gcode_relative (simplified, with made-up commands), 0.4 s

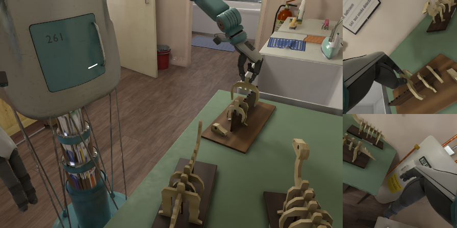R 401 -315 1098, 0 0 -100, 100 0 0, 96, tips 15 -12 123, 21 106 124, 4 106 125. L 460 482 1035, 0 0 -100, -99 -12 0, 3, tips 15 -33 124, 16 -59 126, 6 -44 67. Base. Camera 825 -382 1446, -55 64 -53, 76 65 0

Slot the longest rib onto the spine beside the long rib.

T2 G91 G1 X18.7 Y-76.9 Z36.2 A0.1 B-0.2 C2.7 S0.0
T2 M100 (middle) 0.1 -0.1 -2.3
